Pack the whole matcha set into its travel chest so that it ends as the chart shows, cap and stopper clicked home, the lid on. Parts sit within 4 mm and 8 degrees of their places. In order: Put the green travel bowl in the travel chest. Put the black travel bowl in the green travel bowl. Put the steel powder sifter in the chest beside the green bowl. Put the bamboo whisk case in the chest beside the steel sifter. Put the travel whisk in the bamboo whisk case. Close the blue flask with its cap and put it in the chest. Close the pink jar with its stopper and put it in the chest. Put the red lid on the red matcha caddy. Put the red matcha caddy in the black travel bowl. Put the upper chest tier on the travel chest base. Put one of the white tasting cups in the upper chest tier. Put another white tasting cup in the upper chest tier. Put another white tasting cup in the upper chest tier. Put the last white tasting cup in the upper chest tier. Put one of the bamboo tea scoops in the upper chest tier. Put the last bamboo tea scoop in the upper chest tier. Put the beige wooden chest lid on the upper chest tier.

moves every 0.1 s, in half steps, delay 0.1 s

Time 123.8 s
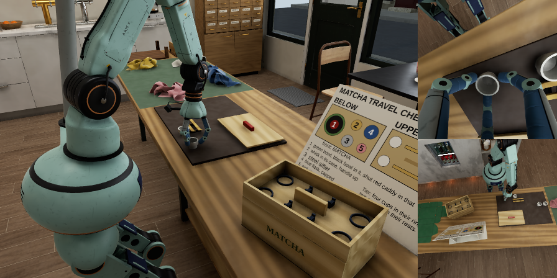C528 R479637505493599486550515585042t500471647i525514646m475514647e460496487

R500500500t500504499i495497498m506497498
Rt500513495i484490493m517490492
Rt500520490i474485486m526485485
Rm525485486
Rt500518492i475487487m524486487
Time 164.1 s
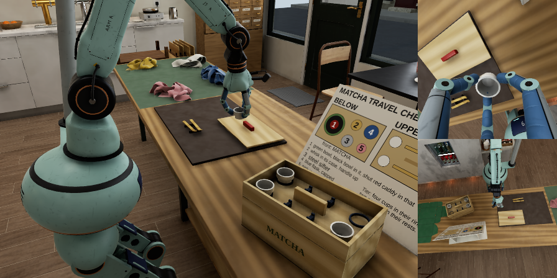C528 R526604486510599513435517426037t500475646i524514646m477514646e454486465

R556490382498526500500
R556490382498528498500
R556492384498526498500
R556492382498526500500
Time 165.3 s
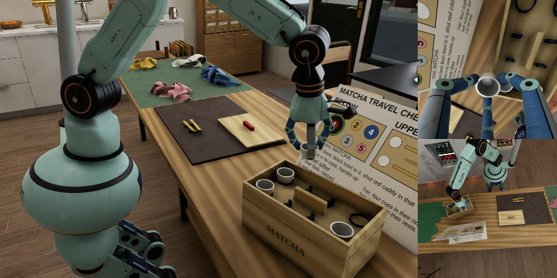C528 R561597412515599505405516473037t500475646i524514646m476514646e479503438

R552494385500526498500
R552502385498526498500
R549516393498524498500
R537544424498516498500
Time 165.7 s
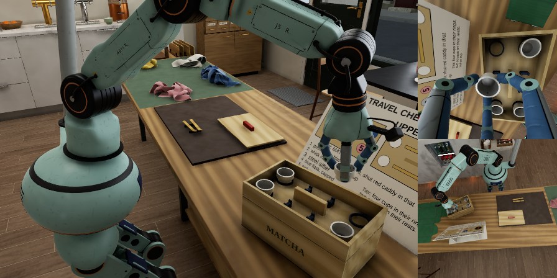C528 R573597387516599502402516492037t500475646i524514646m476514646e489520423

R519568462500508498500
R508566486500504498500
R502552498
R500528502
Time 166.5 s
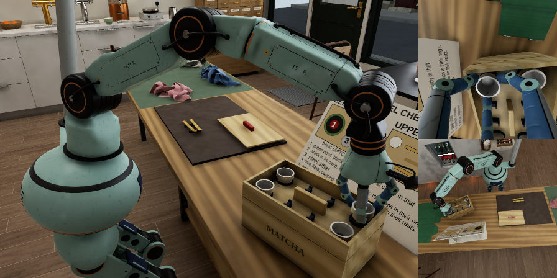C528 R577612379516599501401516498037t500475646i524514646m476514646e493529419

R501516504
hold
R500500500
hold
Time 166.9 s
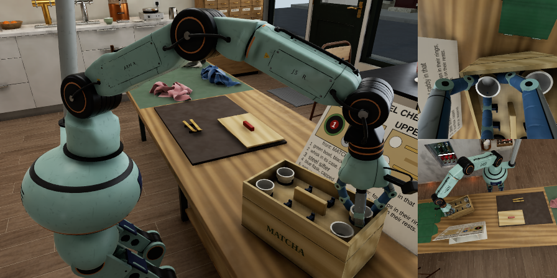C528 R577615379516599501401516498037t500475646i524514646m476514646e493529420

Rt500513495i482491492m519491492
Rt500504499i493497498m507497498
Rt500499500i501500500m499500500
Rt500497500i503501500m497501500
Rt500495500i504502500m496502500
Rt500493500i504503500m496503500
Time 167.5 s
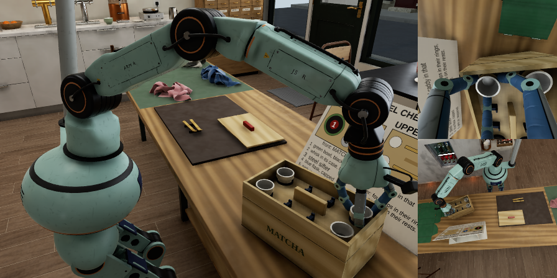C528 R577615379516599501401516498043t500472646i526515646m474515646e493529420

Rt500492500i503502500m497502500
Rt500492501
Rt500492501
Rt500492501
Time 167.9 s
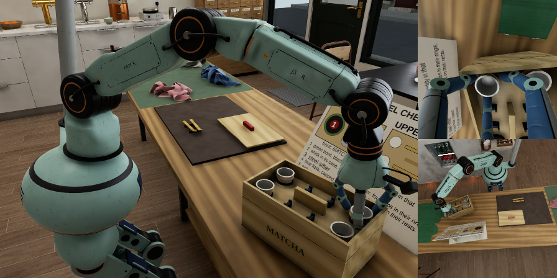C528 R576615379516599501401516498050t500469645i530517646m471517646e493529419

Rt500491502
R502498502t500491502
R500494502t500491502
R502482502t500491502
R502472502
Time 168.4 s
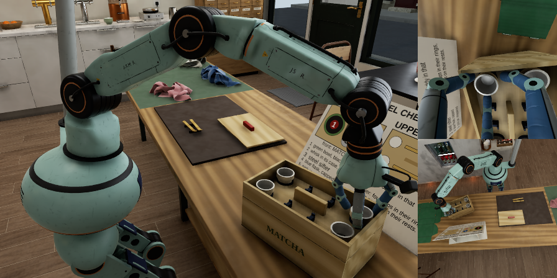C528 R576613379516599501401516498052t500466646i530517646m471517646e492528420

R502470502
R502472502
R502484502t500498500
Rt500505499
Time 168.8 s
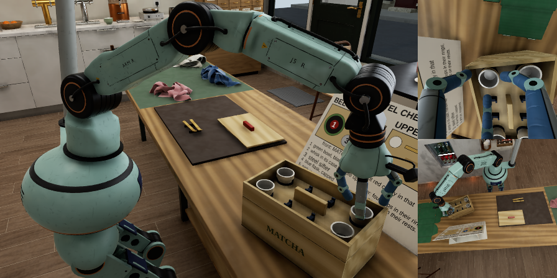C528 R576608380517599500401517498057t500459648i530517646m471517646e492526420

Rt500506499
hold
R498498500t500506500i496497501m504497501
R495482507500496500500t500512500i490494500m510494500
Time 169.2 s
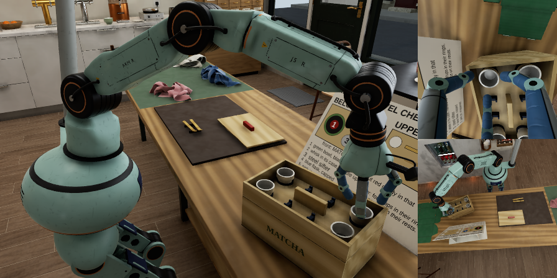C528 R576607380516599501401516498049t500467647i528516647m472516647e492526420

R489464518500488500500t500512500i490494500m510494500
R473464550500470502500t500504499i495497499m505498499
R456478579501452504500t500511496i486492494m514492494
R445488600499440504500t500504499i495497498m505497498
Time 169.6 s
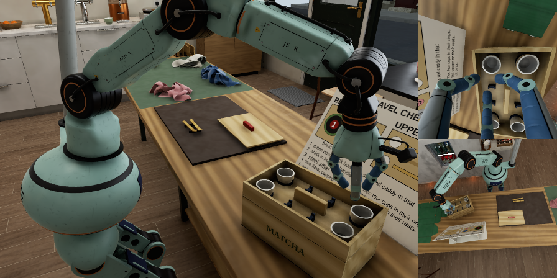C528 R570601390515599504404516476028t500477645i519511645m482511645e487516426

R440498607498434502500t500512496i487492494m513492494
R439504609500432502500t500497502i505503503m495503503
R441506609501434504500t500502500i497498500m503498500
R440506607499434504500t500494503i508504504m492505504
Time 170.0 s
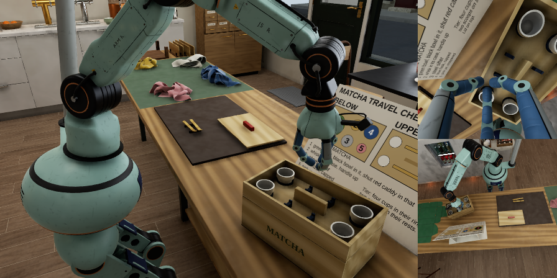C528 R555602416510599509431513429016t500482645i513508644m487507644e478502439

R439506611499432504500i505503502
R439506611499432504500
R441508609498434502500
R441508609498434502500
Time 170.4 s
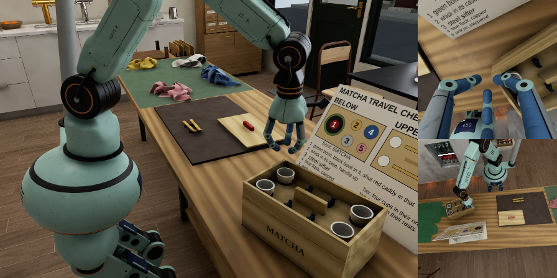C528 R541604440504599510475511404026t500479647i518511646m482511646e469494450

R441506611498432502500
R439506611500432502500
R441506609500434502500
R439508611498432502500
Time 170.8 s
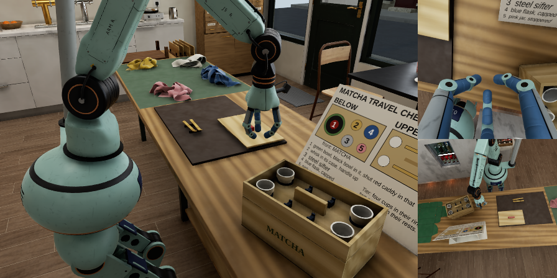C528 R529605461499600509519509402027t500479647i519511646m481511646e461489459

R441508611498432500500
R441506609500434500500
R441506609500434500500
R441508609500434500500
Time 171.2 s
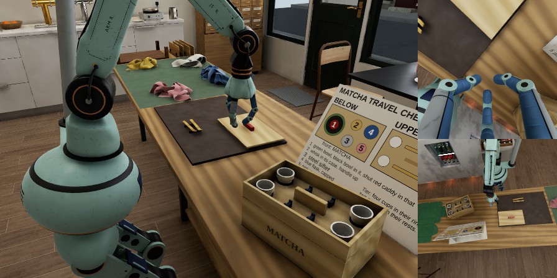C528 R515606485496600505564507424027t500479647i519511646m481511646e454487466

R441508611500434500500
R441506611500434500500
R441506611502434498500
R441508611502434498500
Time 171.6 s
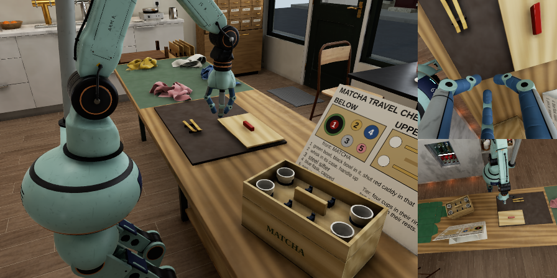C528 R502608509496600501594505465027t500479647i519511646m481511646e451487473

R441510611500434500500
R441512611502432500500
R443518608502436500500
R447530599502442500500
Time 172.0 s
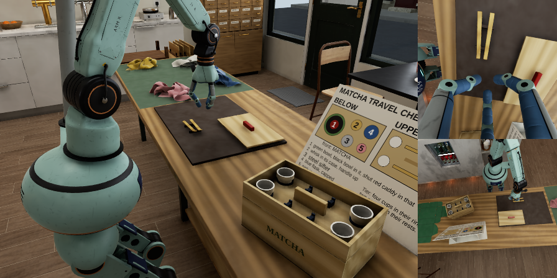C528 R488611533497600499599503514027t500479647i519511646m481511646e450489483

R454548584502450500500
R475566551502470500500
R493576520
R500568502
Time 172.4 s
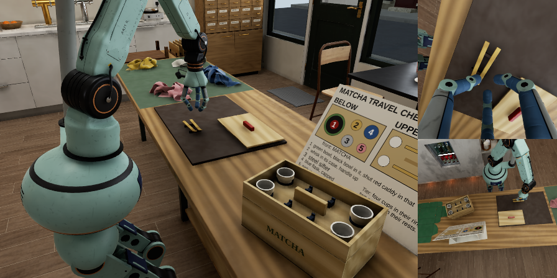C528 R482624544498600498593503538027t500479647i519511646m481511646e454496495

R502552498
R500526500502500500500
R500508500
hold
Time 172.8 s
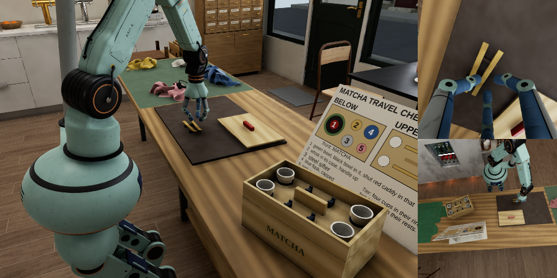C528 R482631544498600499593503538027t500479647i519511646m481511646e456500498

hold
R500516500
R498532500
R498536500
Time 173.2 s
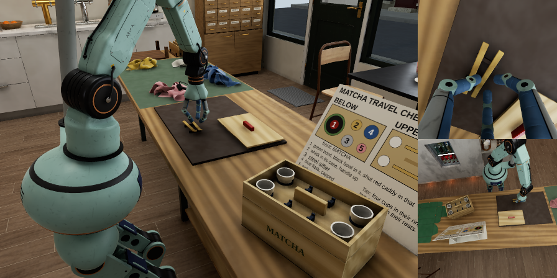C528 R482634544498600499593503537027t500479647i519511646m481511646e458501500

R500532500
R500518500
R500506500
hold
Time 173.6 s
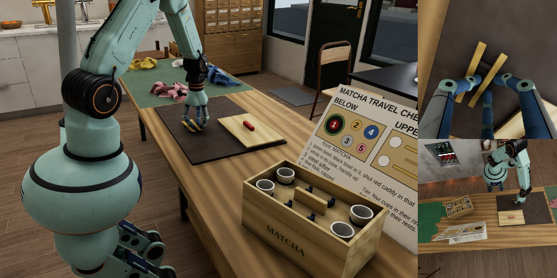C528 R482639544498600499593503537027t500479647i519511646m481511646e459504502

hold
Rt500505500i496498500m504498500
hold
Rt500505500m504498500
Rt500505500i496498500m504498500
Rt500500499i496497500m504497500
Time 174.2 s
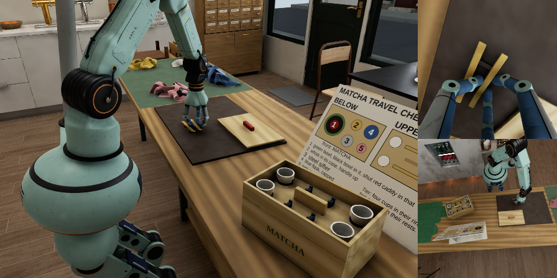C528 R482639544498600499593503537019t500483647i515509646m485509647e459504502

Rt500502499i498498499m502498499
Rt500506497i495496497m505496497
Rt500509497i495496496m505496496
R500492500
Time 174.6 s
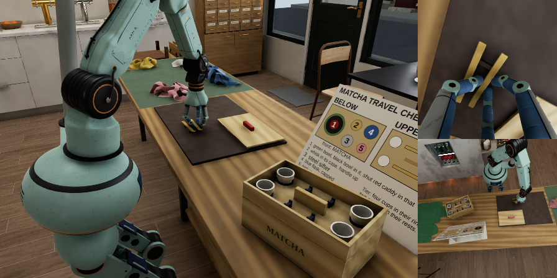C528 R482639544498600499593503537013t500484647i511508645m489508645e459504502

R500478500t500508497i497495498m503495498
R500462500t500507497i496496498m504495498
R500450500
R500450500
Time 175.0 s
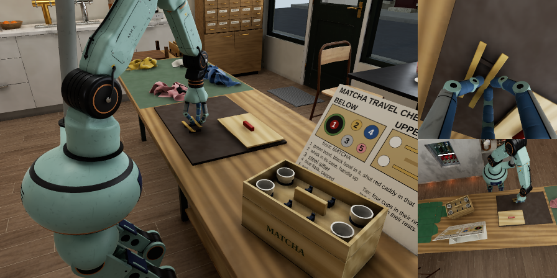C528 R482633544498600499593502537012t500484647i510508645m490508645e456500498

R500460500
R500474500
hold
hold
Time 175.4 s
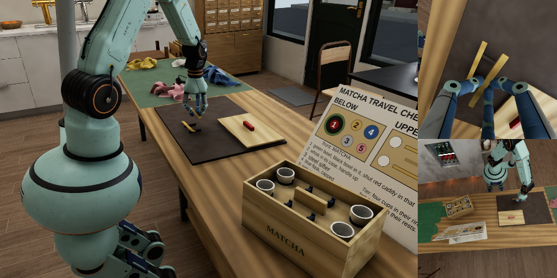C528 R482625544498600499593502538011t500484647i509508644m491508645e454497495

hold
R503478495i498495498
R509456482500498500500
R527452448500496498500
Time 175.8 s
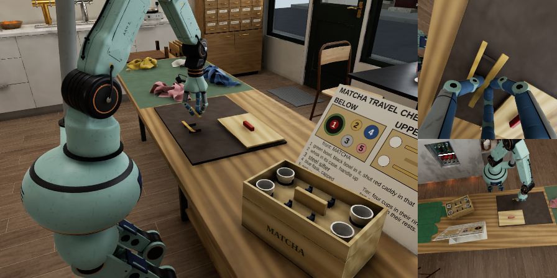C528 R482622543498600499593502538011t500484647i509508644m491508645e453494492

R546458416500494498500
R556468398500494500500
R559478388498494500500
R558484386498492498500
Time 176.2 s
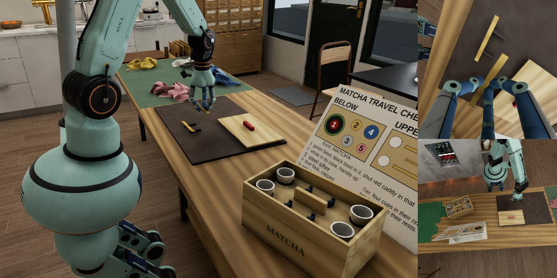C528 R493613525498600500591502542010t500484647i509508644m491508645e451488479

R560486383498492498500
R562486385498494498500i499495498m502495498
R564486384498492498500
R562488385498492498500
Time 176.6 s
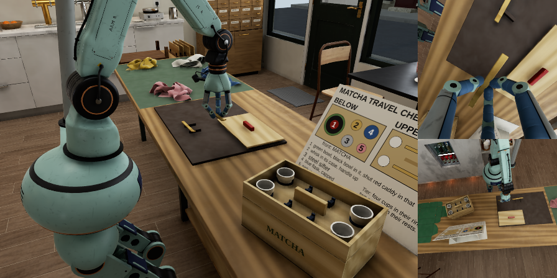C528 R506610499499600500588501547010t500484647i509508644m491508645e452486470

R562488383498494498500i497496499m503496498
R562486383498494498500
R560486385498492498500
R562488385497492496500
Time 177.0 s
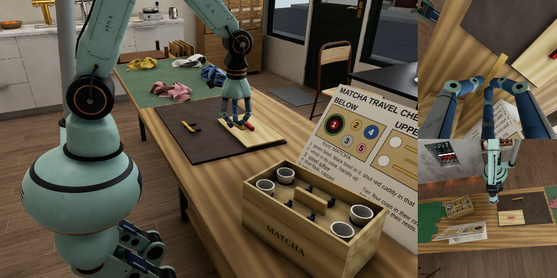C528 R520607474500600500586500551010t500484647i509508645m491508645e456487463

R564488384497492496500
R564488384498492498500
R564486382498494498500
R564486382500494498500
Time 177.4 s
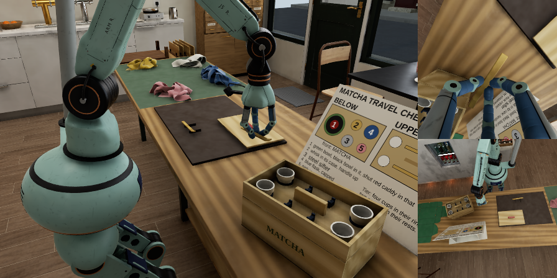C528 R534604449501600500582499557010t500484647i509508645m491508645e464491455

R564488382500492498500
R564490384498492498500
R562490385498494498500
R562494385497494496500i497495497m502495498
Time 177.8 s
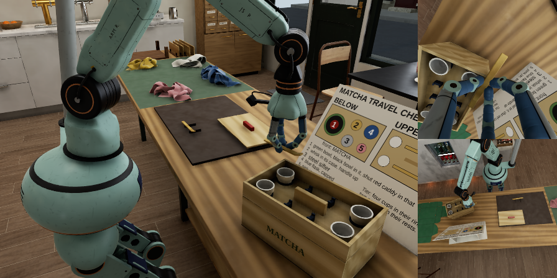C528 R550601420502600500579498561010t500484647i509508645m491508645e475499444

R561504387499492496500
R548530410500494498500
R533552439
R519558470498498498500i498496499m503496498
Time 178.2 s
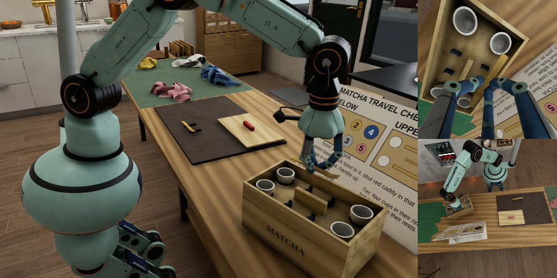C528 R560604401503600501576497565010t500484647i509508644m491508645e485511433

R505550493
R500528500
R500510500
hold
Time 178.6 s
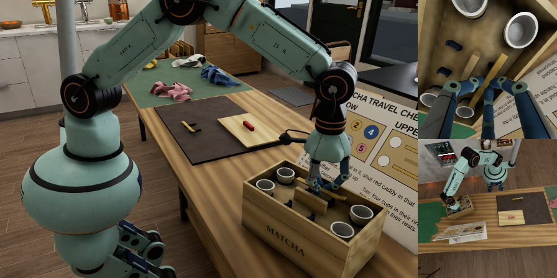C528 R561613399504600500576497565010t500484647i509508645m491508644e487514432

hold
R502512502505502503500
R504522499507502505500
R504518497
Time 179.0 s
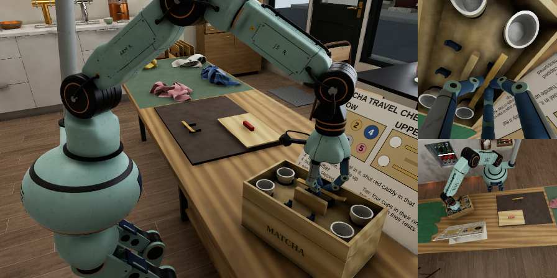C528 R561615399502600502576497564010t500484647i509508645m491508644e489516431

R500506500
hold
hold
Ri498496498
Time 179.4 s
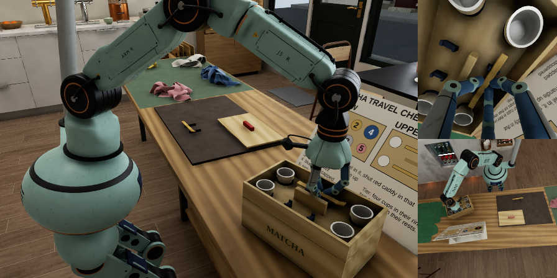C528 R562616399501600502576497564010t500484647i509508645m491508644e489517431

Rt500504498i500497499m500497499
Rt500499499i505500501m495500501
Rt500496500i508502502m492502502
Rt500496500i508502502m492502502
Rt500496500i507502501m493502502
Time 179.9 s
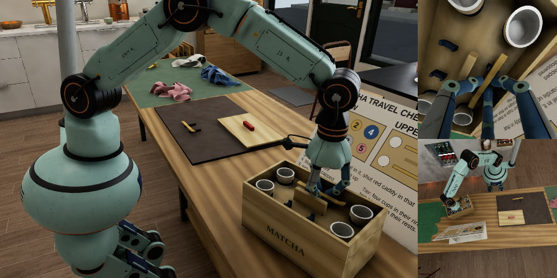C528 R562616399501600502576497564019t500483646i515509646m485509646e489517431

Rt500495500m494502501
Rt500495501
Rt500494502
Rt500494502m498503501
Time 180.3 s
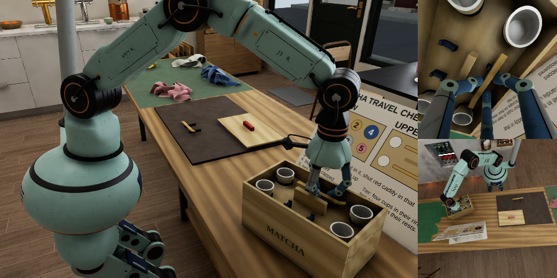C528 R562616399501600502576498564023t500482645i518509646m481509646e489517431

Rt500494502i501502501
R500500498t500493502i501503501
R500498498502500500500m499504501
R500496500t500493502
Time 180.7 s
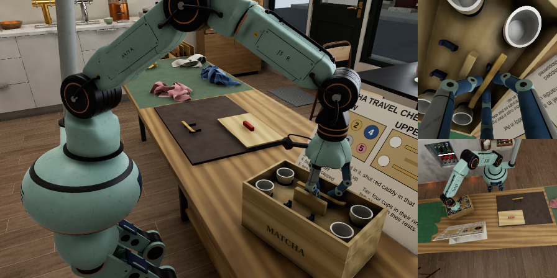C528 R561616399501600503576497564024t500481646i518509647m481509647e489517430

R500492500t500493502i500503501
R500480500500500500500m500504501
R500470500
R500468500t500502500i499500500m501501500
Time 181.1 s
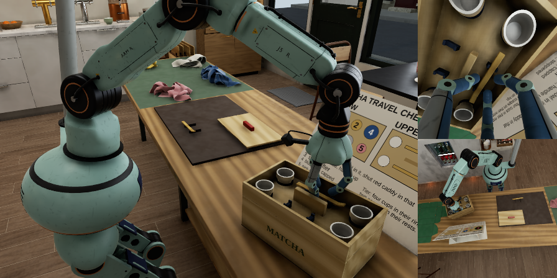C528 R561611399501600503577497564031t500474648i518512648m481513648e488515431

R500472500t500505499i499498499m501498499
R500484500
R500494500t500503499
Rm501499500
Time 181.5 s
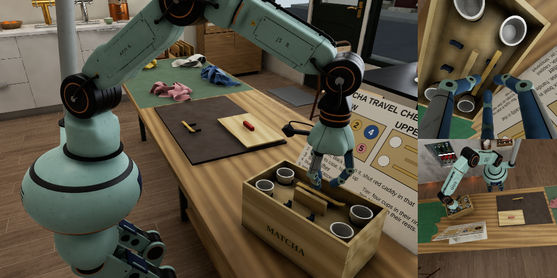C528 R561608399501600503577497564026t500479647i518510647m482511647e487514431

hold
R500498500t500499500i501500500m499500500
R496480509m499500500
R486464525500502500500
R466470557500504500500
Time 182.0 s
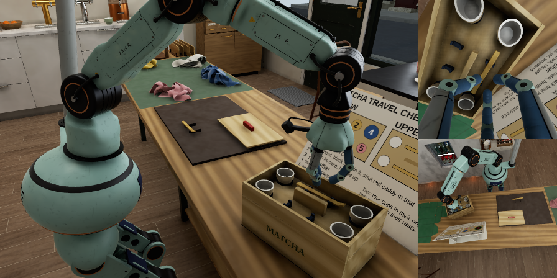C528 R559603403501600503577497564027t500478647i518510647m481511647e485511433

R449484587498506500500
R438496607498506502500
R435504612500506502500
R433510612500506502500
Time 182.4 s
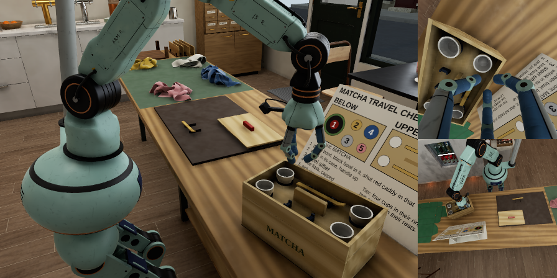C528 R547602423501600502580498560027t500478647i518510647m481511647e474498445

R431512612500508502500
R433512612500508502500
R435512612500506502500
R433514612500506502500
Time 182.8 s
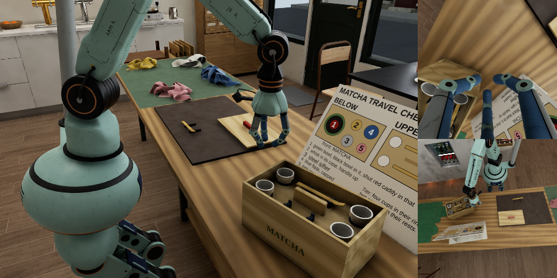C528 R532605448501600501583499556027t500478647i518510647m481511647e462490456

R435514612500506502500
R435512612500508502500
R435512612500508502500
R436512614500506502500
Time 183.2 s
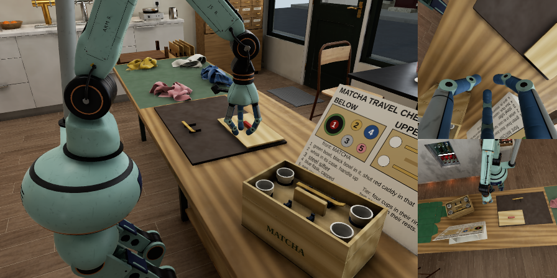C528 R517608472500600500586500551027t500478647i519510647m481511647e454486463

R434512614500506502500
R436512614502508502500
R435514612502508502500
R436514614502506502500
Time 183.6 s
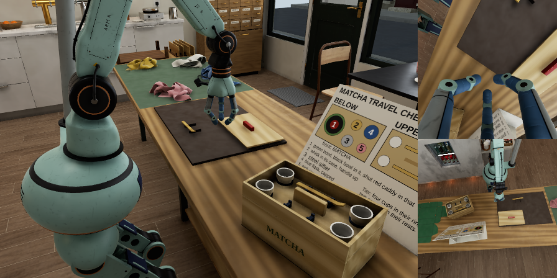C528 R500611500500600499589501546027t500478647i519510647m481511647e449485469

R436514614501506504500
R436514614501506504500
R438516613502506502500
R438520613502508502500
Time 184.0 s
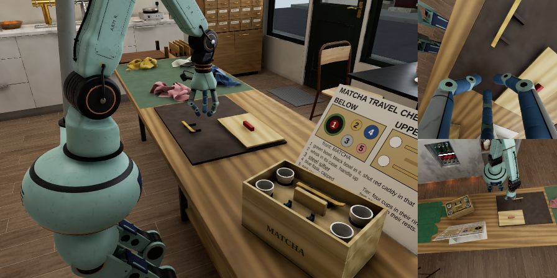C528 R487614522499600498591502542027t500478647i519510647m481511647e449487479

R438528607500508502500
R453548586
R468566559502502502500
R485564531
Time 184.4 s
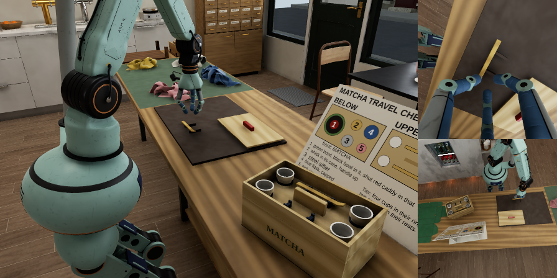C528 R476624540498600498592503538027t500478647i519510647m481511647e451494493

R498552511
R502530502
hold
hold
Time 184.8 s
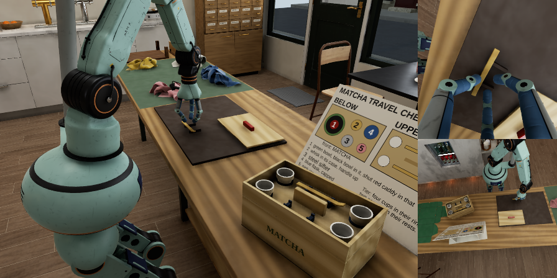C528 R475631541498600499592503538027t500478647i519510647m481511647e454497497

hold
R496516499500494500500
R491532496500488500500
R493536497500490500500
R498532498
